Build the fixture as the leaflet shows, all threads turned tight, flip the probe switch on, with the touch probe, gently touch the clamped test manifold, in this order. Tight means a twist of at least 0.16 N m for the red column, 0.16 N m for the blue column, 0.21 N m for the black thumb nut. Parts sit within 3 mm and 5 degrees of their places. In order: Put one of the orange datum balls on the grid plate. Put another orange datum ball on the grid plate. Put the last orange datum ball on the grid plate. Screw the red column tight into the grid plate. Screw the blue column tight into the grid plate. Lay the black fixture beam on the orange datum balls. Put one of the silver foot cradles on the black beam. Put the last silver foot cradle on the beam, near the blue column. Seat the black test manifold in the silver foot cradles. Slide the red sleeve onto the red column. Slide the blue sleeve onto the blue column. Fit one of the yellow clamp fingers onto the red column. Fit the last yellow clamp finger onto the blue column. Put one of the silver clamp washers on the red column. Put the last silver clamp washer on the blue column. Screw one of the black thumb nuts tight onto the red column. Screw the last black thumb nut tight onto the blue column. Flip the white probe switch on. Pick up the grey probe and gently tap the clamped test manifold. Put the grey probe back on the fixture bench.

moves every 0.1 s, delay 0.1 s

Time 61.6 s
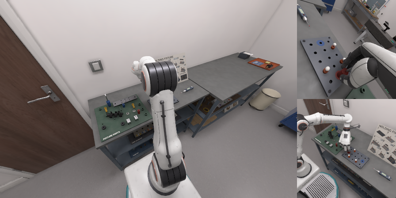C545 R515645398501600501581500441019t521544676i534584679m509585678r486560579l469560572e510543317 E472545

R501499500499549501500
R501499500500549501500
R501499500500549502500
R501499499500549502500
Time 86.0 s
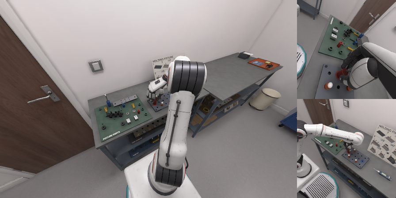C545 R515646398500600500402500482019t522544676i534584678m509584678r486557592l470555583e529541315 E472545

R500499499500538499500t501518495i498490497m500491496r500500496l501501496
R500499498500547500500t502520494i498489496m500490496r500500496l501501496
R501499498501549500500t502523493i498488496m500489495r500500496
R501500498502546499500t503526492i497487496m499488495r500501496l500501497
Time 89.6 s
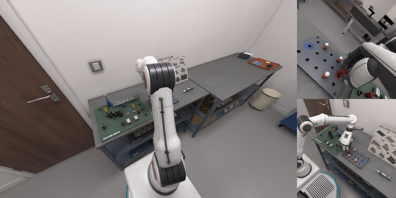C545 R515646398501600501559500420017t519545676i534583678m509585678r485561580l469559572e510547324 E472545

R500499499500550502500t509525492
R499499498500549502500
R499498498500549502500t513522493i497490496l500501500
R499498499500539502500t517524493
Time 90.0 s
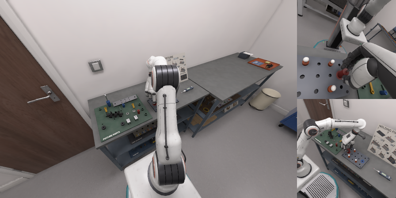C545 R516646398502600500489500401016t512546675i534580677m510587678r485561580l469559572e517553332 E472545

R497498499501520502500t518525492i497492497m498482492
hold
Rt509525492i498492498m498479492
Rt502523492i498493498
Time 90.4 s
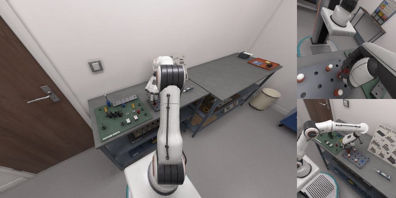C545 R516646398501600499464500407011t529551675i533577676m509588678r485561579l468560572e522552332 E472545

Rt497509497i499497499m500490496
Rt496497501i500501500m500501500
Rt497496501i500502500
Ri500503500m500502500
R495498501500496501500t497497500m500502500
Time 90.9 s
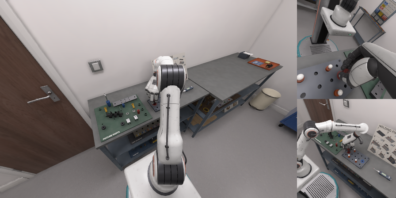C545 R516646398501600500463500407016t529548676i534580677m509589679r485561579l468560572e522552332 E472545

R497498500500488501500t497498500i499501499m500503500
R497497500501480501500t495490500i500512500m500508500r500500504l501498504
R498496500501473500500t494488500i500516500r500499506l500499505
R499495499500468500500t494489500i500517500m500505499r501495507l501498505
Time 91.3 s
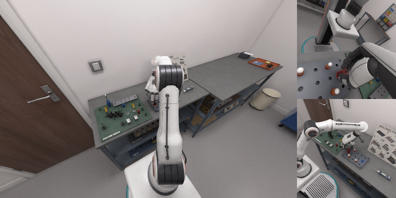C545 R515645398500600500484500401030t525540676i534589677m509595679r485560582l469559574e519552332 E472545

R500495499500467500500t497497500i500506500r500497508l501498507
R500495499500467499500t499501501i500500501r500500505l501499504
R499494499500466499500t500503500i500497501r500501505l500500504
R499492499499467500500r500500503l500500502
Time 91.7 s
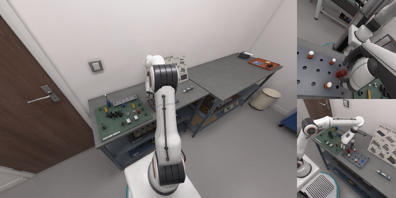C545 R515644398500600501532501405042t521534677i534599678m509598678r486558590l469557581e513550328 E472545

R500490499499467499500t500501500
R500489499500467499500r500499502l501499501
R499487499500467500500r500500501l501499501
R500485499500468500500l501499501
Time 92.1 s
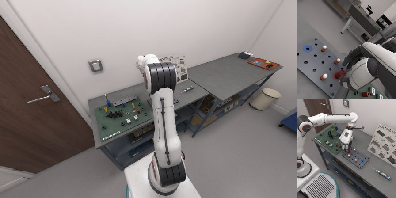C545 R515640398500600500569500428041t521536677i534597678m509598678r486557593l469557583e511546322 E472545

R500485499500468499500l501499501
R500484499500468499500
R500482499501468500500
R500477499501471500500
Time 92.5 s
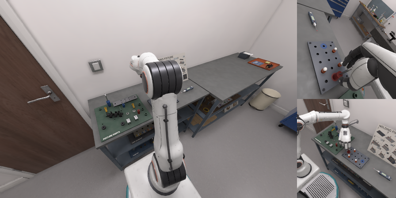C545 R515634398500600499595500469041t521536677i534597678m509598678r486557594l470555584e511539309 E472545

R500468499500477500500
R494463499500481500500
R484463499501484500500
R469472498501481500500
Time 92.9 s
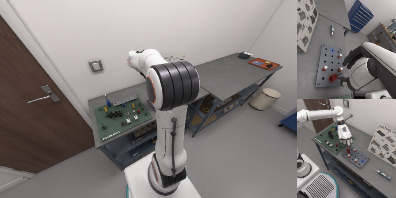C545 R514621398500600499600500507040t521536677i534597678m509598678r486557594l470555584e514534296 E472545

R456486497500475500500
R449497496500470500500
R447500496500469500500
R446500496500468501500
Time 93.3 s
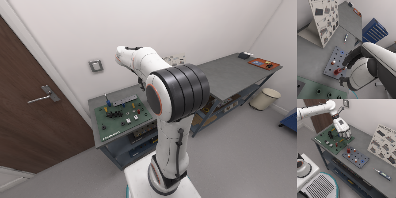C545 R497614397501600500591499542040t521536677i534597678m509598678r486557594l470555584e515532288 E472545

R447501496500468502500
R447500496500469502500
R446500496501469502500
R447500496501469503500
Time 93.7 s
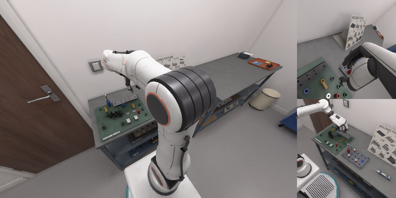C545 R470613396502600499556499583040t521536677i534597678m509598678r486557594l470555584e515532284 E472545

R447500496500468503500
R447500497500468502500
R447500497500469502500
R446500496500468503500
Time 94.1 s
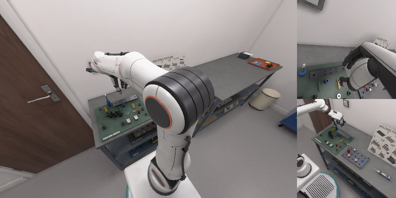C545 R450614394502600500517500599040t521536677i534597678m509598678r486557594l470555584e514532284 E472545

R447499497500468503500
R451504497500471503500
R456511497500474503500
R469523498500481503500
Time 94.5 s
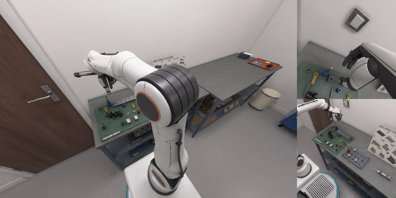C545 R424615393503600500465501594040t521536677i534597678m509598678r486557594l470555584e508534290 E472545

R487536500
R499541500500499503500
R502537499
R502525499
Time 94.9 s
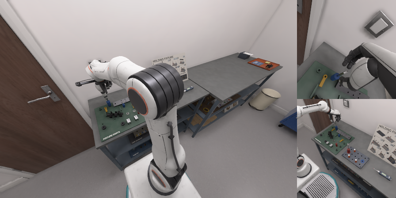C545 R418630392501600500454501589040t521536677i534597678m509598678r486557594l470555584e504535294 E472545

R502512499
R502502500500500501500
hold
hold
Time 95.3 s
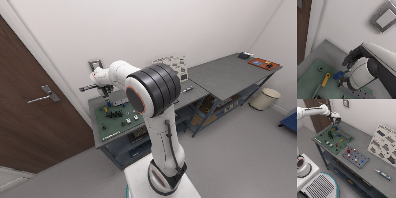C545 R418635393500600500454500589040t521536677i534597678m509598678r486557594l470555584e504535294 E472545

R502510499
R502520499
R502524499
R502520499
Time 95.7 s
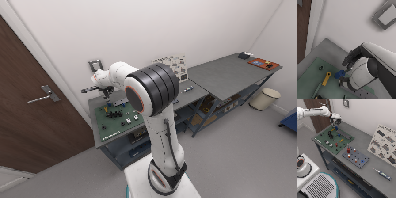C545 R418639393500600500454500589040t521536677i534597678m509598678r486557594l470555584e503536295 E472545

R501511499
R501503500
hold
Rt500503500i500497500m500498500
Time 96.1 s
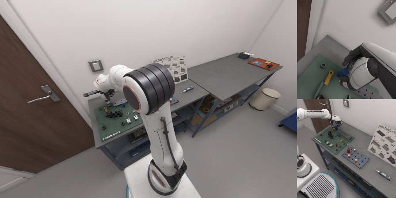C545 R418645393500600500454500589040t521536677i534597678m509598678r486557594l470555584e502536297 E472545

Rt500505500i500494500m500496500
Rt500505500m500496500
Rt500505500i500494500m500496500
Rt500505500i500494500m500496500
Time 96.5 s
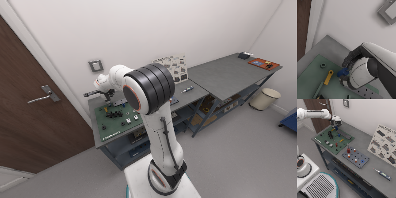C545 R418645393500600500454500589030t522541677i534591678m509593678r486557594l470555584e502536297 E472545

Ri500494500m500496500
Rt500499500i500494500m500496500
Ri500499500m500495501
Rm500496500
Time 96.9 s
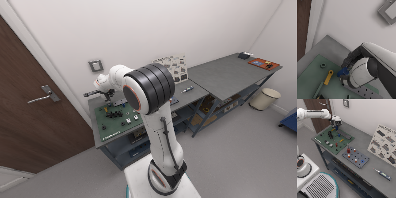C545 R418645393500600500454500589024t521542677i534586679m509589678r486557594l470555584e502536297 E472545

Rm500495500
Rm500494500
hold
Rt500507499i500496499m500499499
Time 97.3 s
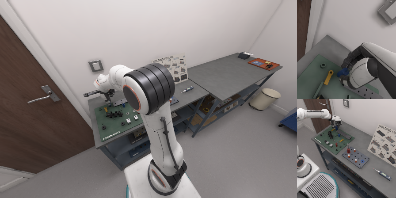C545 R418645393500600500454500589023t522541677i534586678m509583679r486557594l470555584e502536297 E472545

R501499499t501514497i499493498m500497497r500500496l500501497
Rt501517496i499492498m499495497l501500496
Rt501517495i498492497m499493496r500500496l501501496
Rt501517495m499492496r500500496l501501496
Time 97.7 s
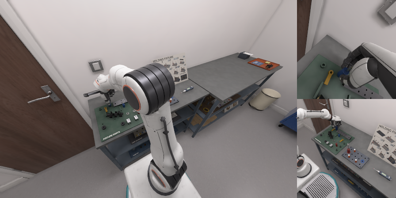C545 R418645392500600500454500589019t522544677i534585678m509584678r486557590l470556581e502536297 E472545

Rr500500496
Ri499491497r500501496l500501497
Rr500501496l500501497
hold
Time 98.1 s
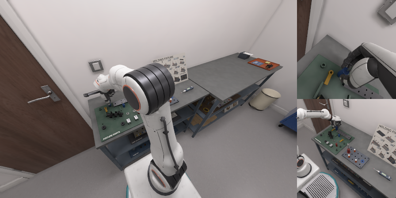C545 R418645392500600500454500589019t522544676i534585678m508584677r486557586l470557577e502536297 E472545

R502498500r500501496l500501497
hold
hold
Rr499502498l500501498
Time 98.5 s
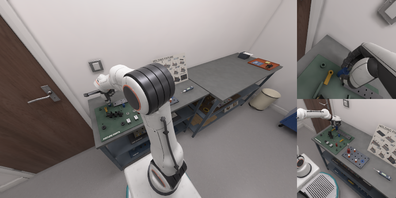C545 R418645393500600500454500589018t522545676i534585678m508584677r486559581l469559573e502536297 E472545

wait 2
R501485499r500502499
R503472500
R510463502500498500500t501518494i498490497m500491496
R520463504500496500500t501517495i498491497m500492497
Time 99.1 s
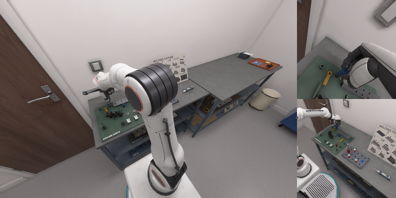C545 R419638393500600500454500589018t522545676i534585678m508584677r486561580l469559572e505535294 E472545

R534473506500493500500t501520494i498489497m500491496
R546487508500490500500t501522493i498488496m500490496
R552496510499489500500t502523493m500489495
R553498510499489500500i497488496
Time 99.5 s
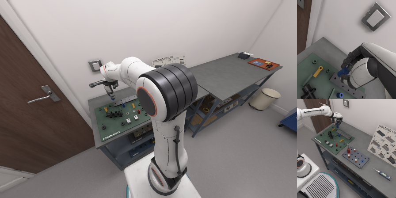C545 R435628396500600501443499582018t521545676i534584678m509584678r486561580l469559572e514533289 E472545

R552499510500489500500m499489495
R553499510500489500500
R553499510500489500500
R552500510500489500500
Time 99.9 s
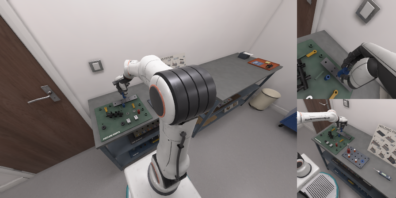C545 R455628400499600501431499573018t521545676i534584678m509584677r486561580l469559572e517532287 E472545

R552500510499489499500
R552500510499488499500
R552500510500488499500
R552500509500489499500
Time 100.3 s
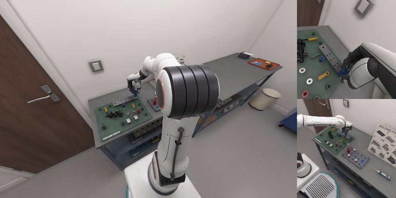C545 R480628405498600501418498558018t521545676i533584678m509584677r486561580l469559572e521533292 E472545

R552500509499489499500
R552500510499489499500
R552500510499489499500
R551501509499488499500
